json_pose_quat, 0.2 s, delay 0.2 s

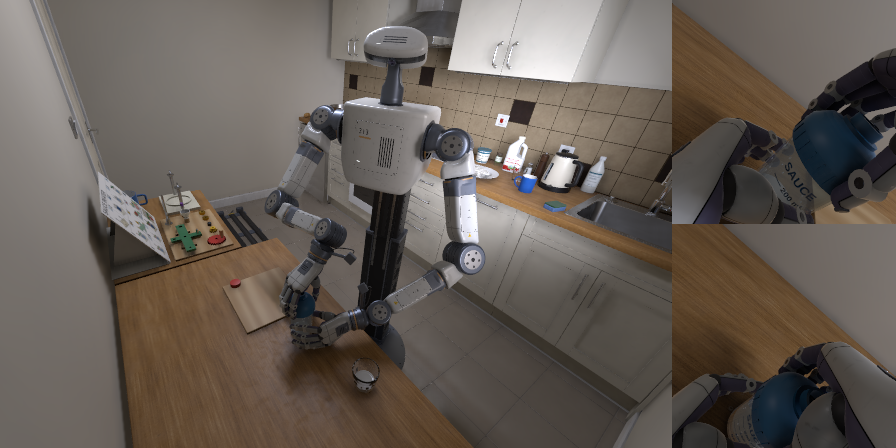R 520 -5 979, 5 4 -100, 95 -30 3, 75, tips 6 5 124, 24 92 125, 6 98 125, -11 96 121, -28 90 109. L 520 -9 917, 6 -97 -24, -100 -6 0, 60, tips 17 -13 128, 27 -88 129, 2 -88 132, -12 -104 121, -28 -102 103. Camera 1038 363 1620, -76 -41 -50, -50 86 5
{"right": {"position": [0.520, -0.005, 0.979], "rotation": [0.003, -0.805, -0.592, -0.032], "gripper": 0.075, "thumb": [0.006, 0.005, 0.124], "index": [0.024, 0.092, 0.125], "middle": [0.006, 0.098, 0.125], "ring": [-0.011, 0.096, 0.121], "little": [-0.028, 0.090, 0.109]}, "left": {"position": [0.520, -0.009, 0.917], "rotation": [0.422, 0.575, -0.540, 0.448], "gripper": 0.060, "thumb": [0.017, -0.013, 0.128], "index": [0.027, -0.088, 0.129], "middle": [0.002, -0.088, 0.132], "ring": [-0.012, -0.104, 0.121], "little": [-0.028, -0.102, 0.103]}}

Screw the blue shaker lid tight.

{"right": {"position": [0.519, -0.006, 0.978], "rotation": [0.003, -0.811, -0.585, -0.029], "gripper": 0.096, "thumb": [0.013, -0.013, 0.122], "index": [0.022, 0.108, 0.123], "middle": [0.005, 0.109, 0.125], "ring": [-0.012, 0.107, 0.121], "little": [-0.028, 0.103, 0.103]}, "left": {"position": [0.521, -0.009, 0.917], "rotation": [0.416, 0.581, -0.534, 0.453], "gripper": 0.046, "thumb": [0.021, -0.051, 0.121], "index": [0.024, -0.066, 0.129], "middle": [0.001, -0.074, 0.131], "ring": [-0.012, -0.103, 0.121]}}
